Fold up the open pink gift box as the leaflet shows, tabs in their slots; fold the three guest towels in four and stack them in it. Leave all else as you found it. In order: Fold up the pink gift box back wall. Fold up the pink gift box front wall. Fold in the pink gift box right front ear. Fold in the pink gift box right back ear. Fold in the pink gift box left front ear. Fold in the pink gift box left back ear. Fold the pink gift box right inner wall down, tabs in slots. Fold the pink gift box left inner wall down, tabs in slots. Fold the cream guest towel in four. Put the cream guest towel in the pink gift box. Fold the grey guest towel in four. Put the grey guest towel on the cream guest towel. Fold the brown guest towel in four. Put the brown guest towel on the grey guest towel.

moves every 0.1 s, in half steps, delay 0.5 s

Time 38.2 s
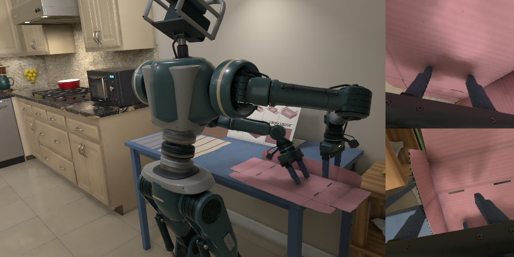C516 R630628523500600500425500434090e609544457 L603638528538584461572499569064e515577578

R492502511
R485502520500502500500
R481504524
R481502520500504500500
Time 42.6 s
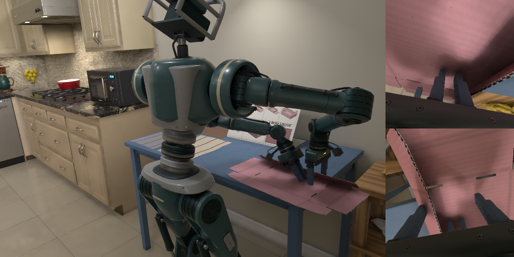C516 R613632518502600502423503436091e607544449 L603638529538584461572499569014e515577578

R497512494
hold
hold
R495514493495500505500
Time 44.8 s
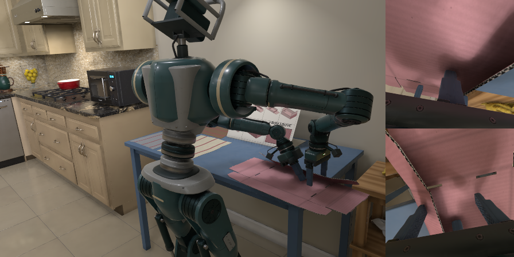C516 R613633518501600501422502438091e607545450 L603638529538584461572499569000e515577578

hold
hold
hold
hold
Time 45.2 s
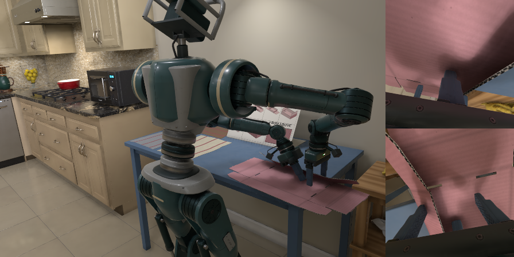C516 R613633518501600501422502438091e607545450 L603638529538584461572499569000e515577578

hold
hold
hold
hold
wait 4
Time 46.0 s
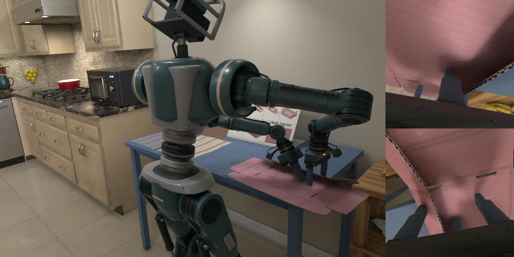C516 R613633518501600501422502438091e607545450 L603638529538584461572500569000e515577578

hold
hold
hold
hold
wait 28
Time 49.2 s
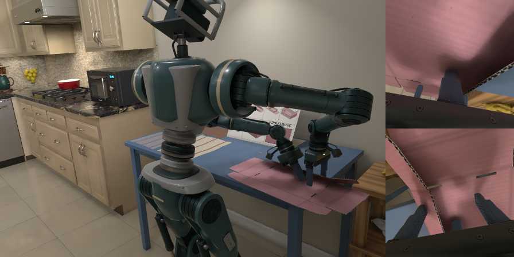C516 R613633518501600501422502438091e607545450 L603638529538584461572500569000e515577578

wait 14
R499506496496500503500
R502494498497502504500
R506486503497502504500
R509482505
R517484512
R520486515 L498514502502500502521
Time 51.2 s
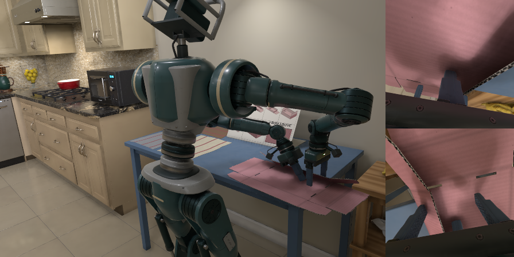C516 R613633518502600501422502438091e607545450 L603638529538584461572500569000e515577578

R524490517
R526492518 L498514502502500502540
R528496520 L499514504502500502533
R527498522 L499514506502500502540
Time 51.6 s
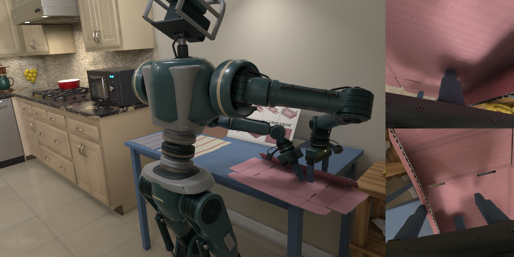C516 R615629520500600500421500438090e607544451 L603638529537584461572500569000e515577578

R524492519 L497514506502498502537
R517482510500500500510e505488511 L497514506502498502540
R502466482 L497514506502500502540
R486456454500500500512
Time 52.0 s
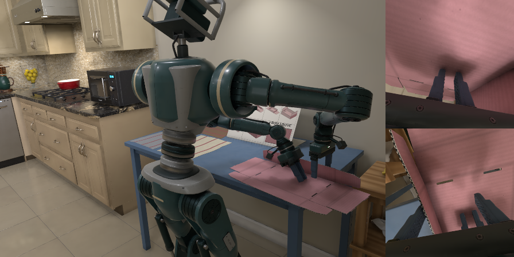C516 R620627523500600500421500438090e608544454 L603638528537584461572500569027e515577578

R471464442
R465480445500500500505
R462488449
R464492453
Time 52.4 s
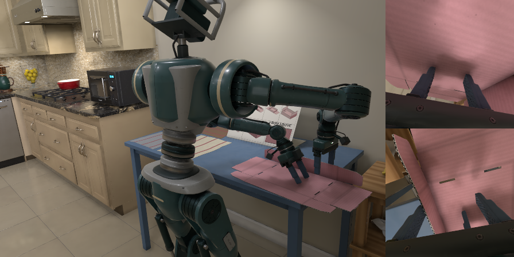C516 R622622523500600500421500438104e609542455 L603638528538584461572499569067e515577578

R478496471
R493500489
hold
hold
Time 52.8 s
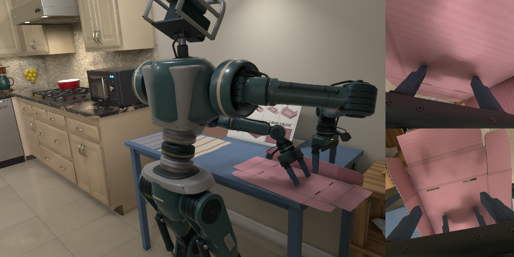C516 R615617511500600500421500438110e604538441 L603638529538584461572499569084e515577578

R489506494502500498500 L497506504
R479512489505500495500 L497500504
R474514484505500493500 L499494504
R474514484505500493500 L501488504500500502492
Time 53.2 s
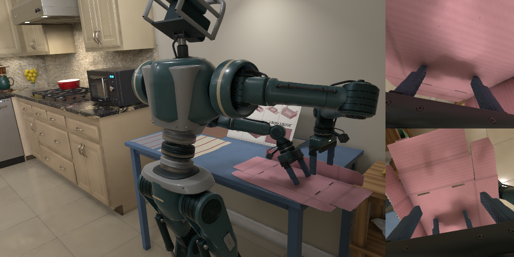C516 R613616508500600500421500438110e602538437 L603638529538584461572499569084e515577578

R474514484507500493500 L509490507500504500500
R476512487507498493500 L517496510500506500500
R485508492 L513500508e515482496
L503500504500502500500e513478510
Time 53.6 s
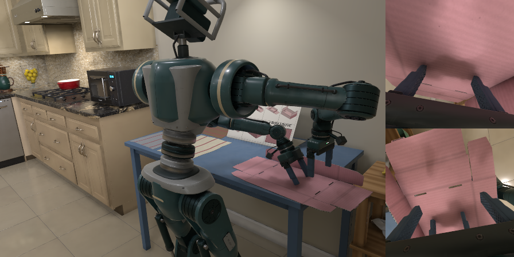C516 R608619506504600503421505438110e600538434 L603637529537585462572500569085e515577578

L500500502500502500493e509480511
R490504497502500498500 L507500505500504500500e510486497
R481510489505500495500 L517500510500506500500e512488483
R476512485505500493500 L513506508e511492481
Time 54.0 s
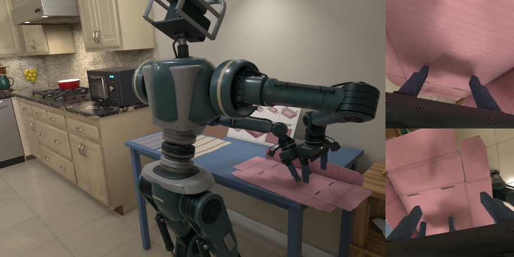C516 R604621503508599507422511438110e598537430 L605636531536585461574500567077e517574578

R474512484505500493500 L505514505500502500500e506496487
R474512486505500493500 L500518500e503500490
R472514484505500493500 L500518500e503500492
R474514484507500493500 L496518497
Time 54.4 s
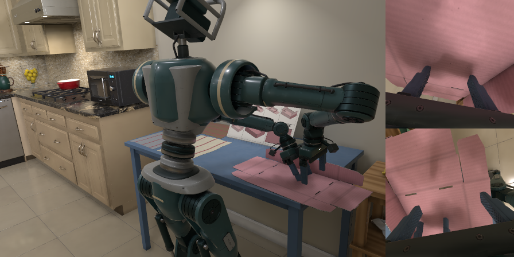C516 R602622502510599508422513438110e597537429 L607636532534585460576500565070e519570577

R476516485507500495500 L489518492
R476514487505498495500 L484518486
R474512486505498493500 L480518483
R474512484505500493500 L478518483
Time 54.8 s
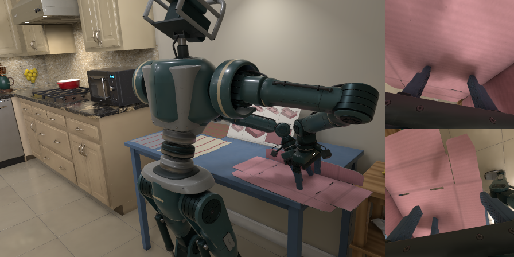C516 R597624499516598512423520439110e594537425 L608638532535585459577500564070e520570576

R476514485507500493500 L478518483
R476514485507500493500 L478518485
R474512484505500495500 L478518485
R481508489503500496500 L481518487
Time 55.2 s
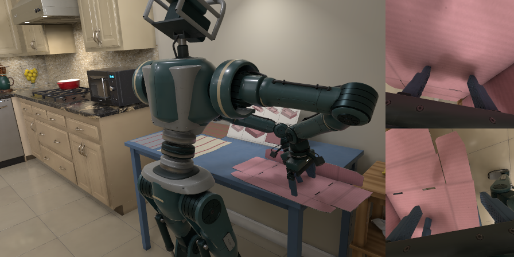C516 R591627496521596517425526439110e592537423 L606638530535584459577499564070e520570578

hold
R500502500
hold
hold
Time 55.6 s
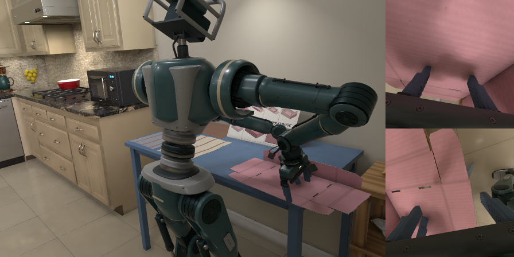C516 R585630493526594521427533441110e590537421 L603638528536584459576499564070e518571580

R506510503
R511522506
R515528506
R515528508
R513528508
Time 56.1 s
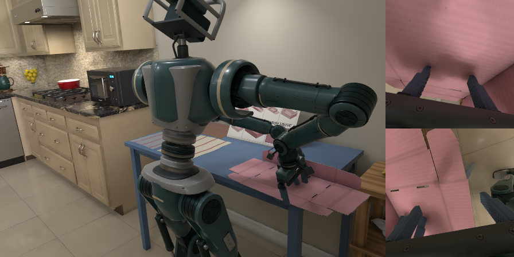C516 R584630492526594521427534441110e590537421 L603638527536584459576499564070e518571580

R513530508500498500500
R515522508
R515508510
R511494508
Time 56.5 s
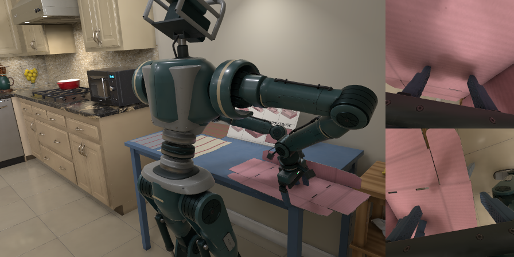C516 R587635493526594521427534441110e593540424 L603638527536584459576499564070e518571580

R506488503
R506482503
R505478505
R507474505
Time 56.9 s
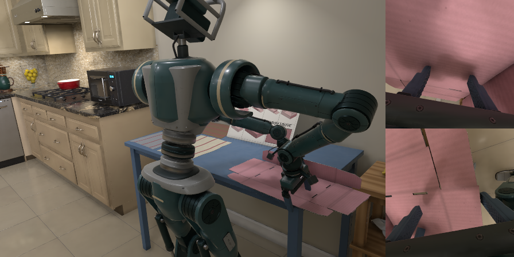C516 R590640495526594521427534440110e595542427 L603638527535584459576499564070e518571580

R509474507
R513472510
R515472512500500502480
R513476510496500503500
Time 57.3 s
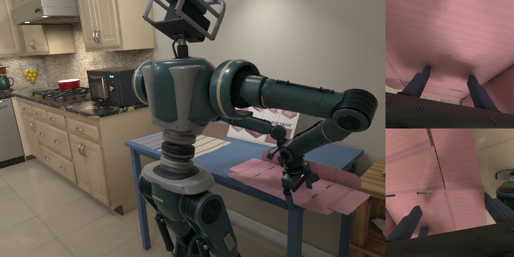C516 R590637496526594521427533440110e594541426 L603638527536584459576499564070e518571580

R507482505493500507500
R511484510492500511500
R518486515490500513500
R522486517488500515500
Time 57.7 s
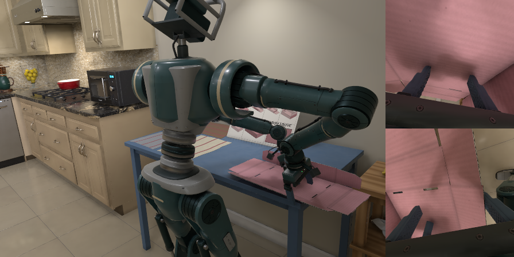C516 R591632497525595521427533440110e593539424 L603638527536584459576499564070e518571580

R524488519488500517500
R526492520486500516500e528500536
R526494520486500516500
R528496520488500515500
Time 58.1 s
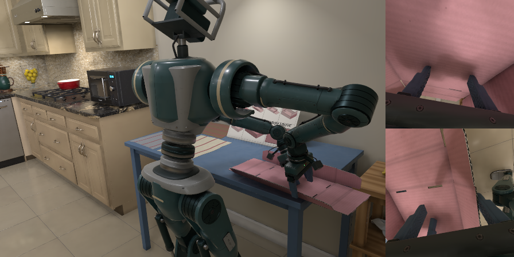C516 R593629497519597515425524439091e594538425 L603638527536584459576499565070e518571580

R526496520492500511500
R524496519495500505500
R526498520
R526502520
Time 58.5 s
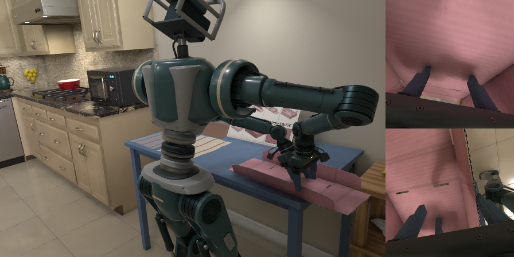C516 R597627501507600505423509437091e599539432 L603638527536584459576499565070e518571580

R524504519
R522506517
R520510515
R519512513
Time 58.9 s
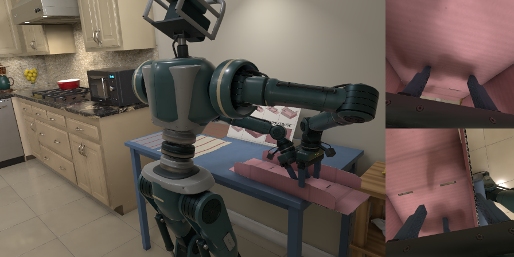C516 R601627504500600499423499437091e602540437 L603638527536584459576499565070e518571580

R517514512
R515516510
R513516508
R513518508
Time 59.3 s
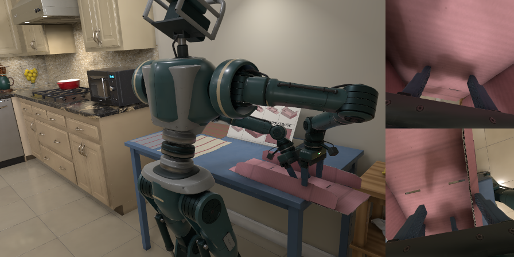C516 R604628507499600499422499437091e603541441 L603638527536584459576499565070e518571580

R513520508
R513518508
hold
hold
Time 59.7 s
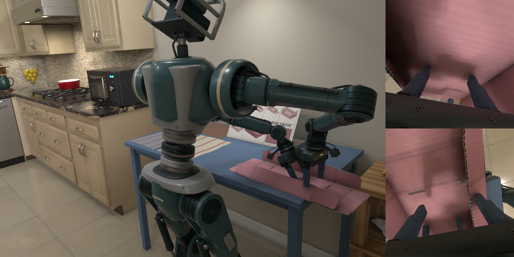C516 R606630509499600499422498437092e604542443 L603638527536584459576499565070e518571580

hold
hold
hold
hold
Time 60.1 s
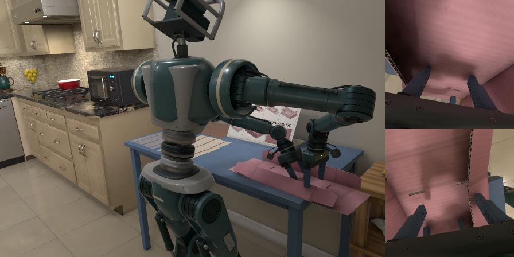C516 R607631510497600498423497437092e605542444 L603638527536584459576499565070e518571580

hold
hold
hold
hold
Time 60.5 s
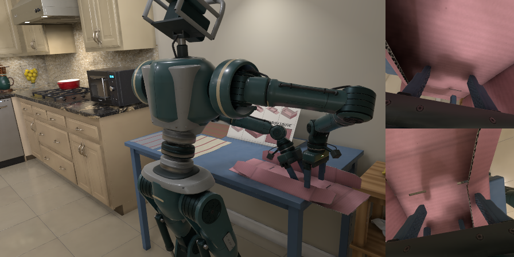C516 R607631510498600498423497437092e605542444 L603638527536584459576499565070e518571580

hold
hold
hold
hold
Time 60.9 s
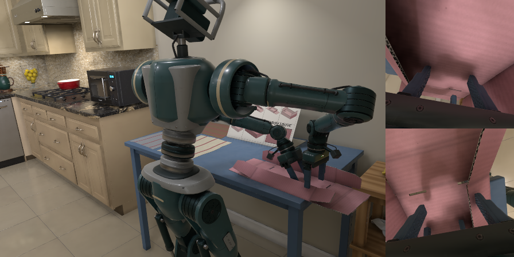C516 R607632510498600498423497437092e605542444 L603638527536584459576499565070e518571580

hold
hold
hold
hold
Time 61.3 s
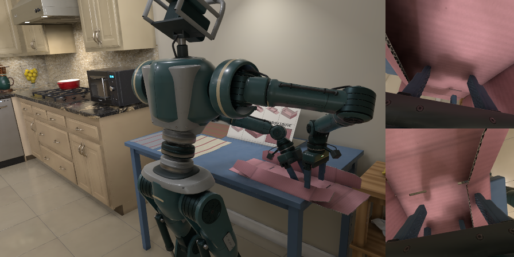C516 R607632510498600498423497437092e605542444 L603638527536584459576499565070e518571580

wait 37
R500502498
R495494493
R487486488
R482484483
R478484481
R477488479
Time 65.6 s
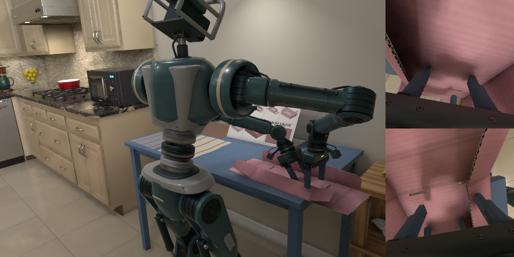C516 R607631510499600499423498437090e605542444 L603638527536584459576499565070e518571580

R475492478
R475496476
R475494478
R479488479500500500490
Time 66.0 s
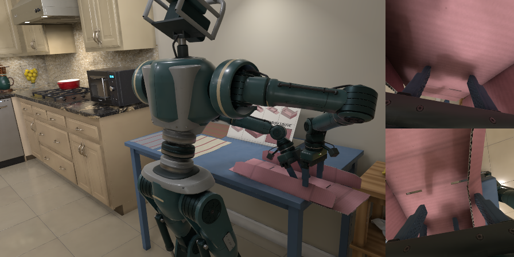C516 R603628507500600500423500437090e603541439 L603638527536584459576499565070e518571580

R497470477
R513458476502500502478
R514470470503500504500
R506490467505500505482
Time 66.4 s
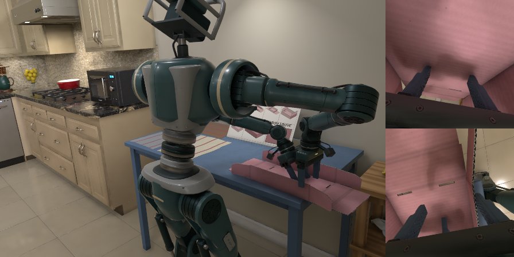C516 R598626502500600500422500437090e600539434 L603638527536584459576499565070e518571580

R503500464507500505500
R501502462507500507482
R501502460507500507500
R501500462507500507482
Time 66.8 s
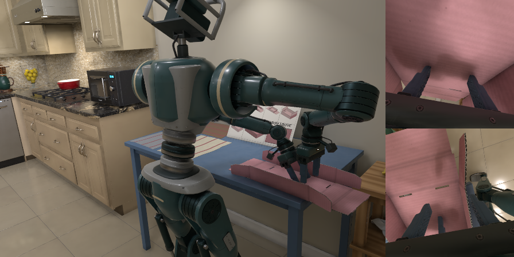C516 R598619496499600501422500437067e595536426 L603638527536584459576499565070e518571580

R501500462507500505500
R501500462507500505482e462494469
R501500462507500507500e462496471
R501500462507500507482
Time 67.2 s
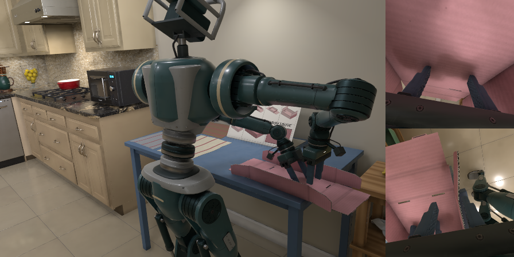C516 R599619488495600507422500437040e587533418 L603638527536584459576499565070e518571580

R501502462507500507500
R501502464505500505500
R501500478504500503500
R501500492
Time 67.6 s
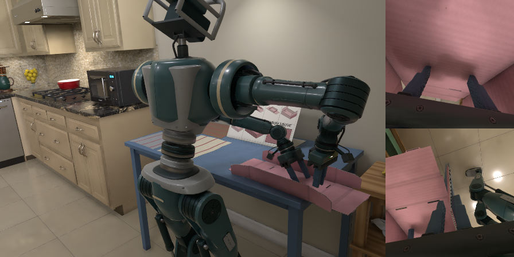C516 R599619480491599512423500437014e579531411 L603638527536584459576499565070e518571580

hold
hold
R494522499
R488540498
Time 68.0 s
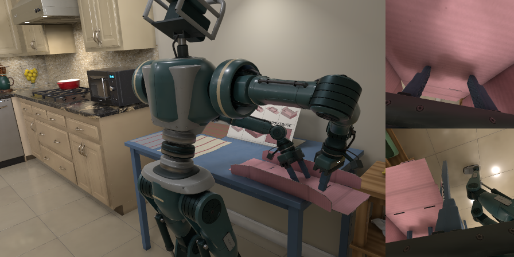C516 R599619473487598516423501437000e573529407 L603638527536584459576499565070e518571580

R494546499
R504544503
R508546503
R511542506
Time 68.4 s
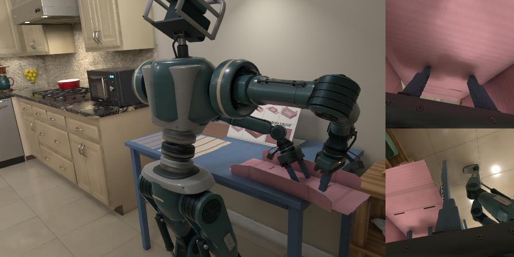C516 R598622473487598516423500437000e573529408 L603638527536584459576499565070e518571580

R523526509
R534510515
R538508517
R536508517
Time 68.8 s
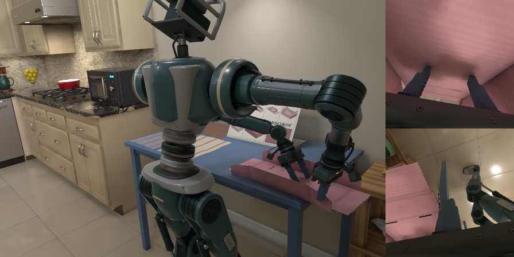C516 R598631473487598516423500437000e579530411 L603638527536584459576499565070e518571580

R532510518
R533510525
R532508533
R525502542
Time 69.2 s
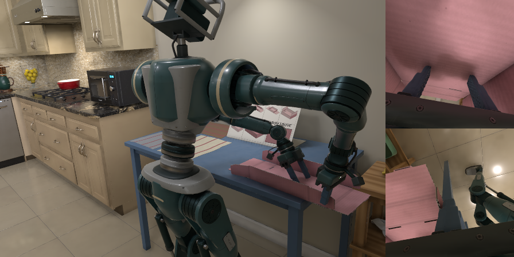C516 R604632477487598517423501436000e584532415 L602638527536584459576499565070e518571580

R516500547
R508500549
R499500550500500500500
R491500549
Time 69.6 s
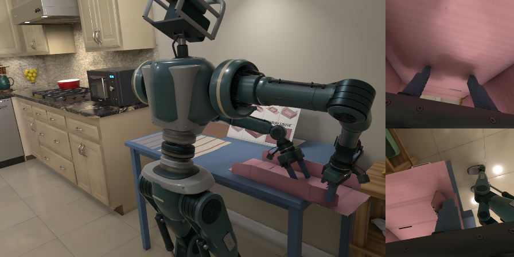C516 R610633483487598516423500437000e589534420 L602638527536584459576499565070e518571580

R484502546
R481502540
R475502533
R474502527
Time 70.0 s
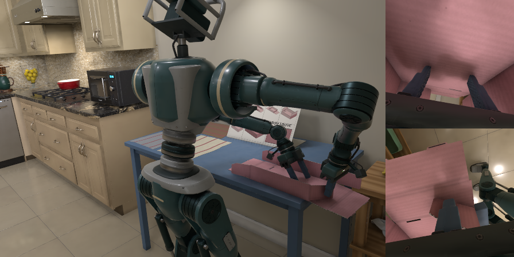C516 R611633492487598516423500437000e595537426 L602638527536584459576499565070e518571580

R473502523
R471500518
R474500513e507496509
R475500509
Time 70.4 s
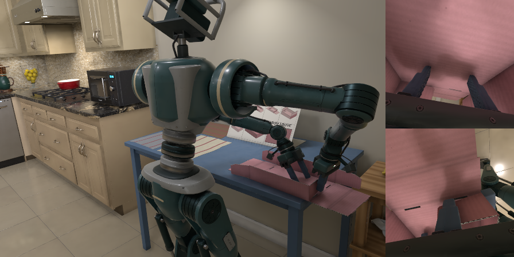C516 R607633501487598516423500437000e598539431 L602638527536584459576499565070e518571580

R481502506
R484502502
R492502501
hold
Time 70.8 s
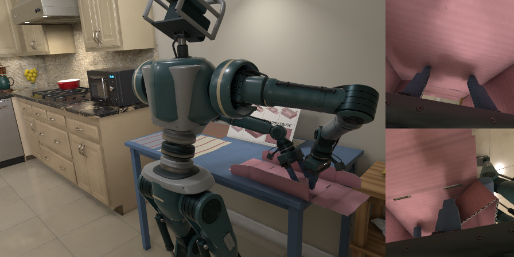C516 R601633505487598516423500437000e600539433 L602638527536584459576499565070e518571580

hold
hold
R512502498
R525502493
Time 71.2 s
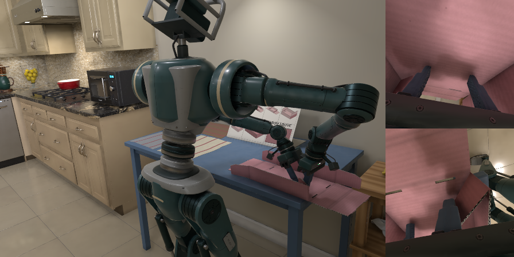C516 R597633506487598516423500437000e600539434 L602638527536584459576499565070e518571580

R536500487
R541500481
R540502475
R534502468
R529502464
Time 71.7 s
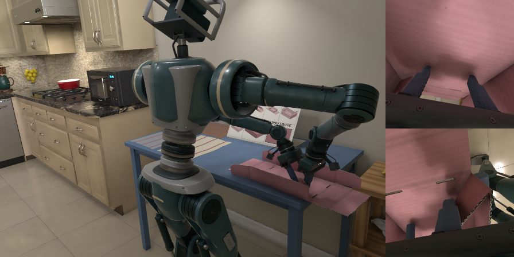C516 R600633505487598516423500437000e600539434 L602638527536584459576499565070e518571580

R527498465
R535488480
R547476498
R552470507
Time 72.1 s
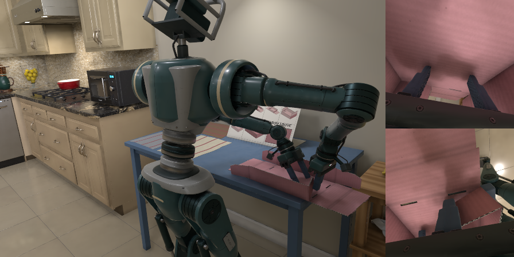C516 R607633500487598516423500437000e598538431 L602638527536584459576499565070e518571580

R553468511
R553468513
R552468519
R552468519
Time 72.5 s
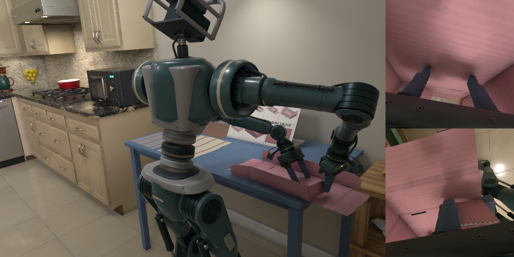C516 R616629496487598516423500437000e597537429 L602638527536584459576499565070e518571580

R550470519
R533482510
R512494504
hold
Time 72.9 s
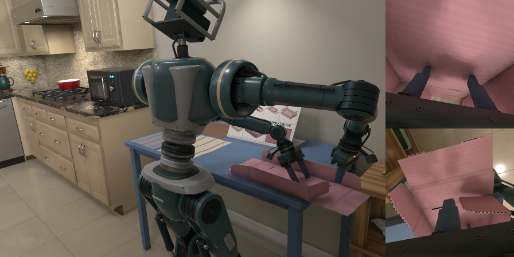C516 R626623499487598516423500437000e599537432 L602638527536584459576499565070e518571580

hold
R535506525
R568510551e539506574
R580510563
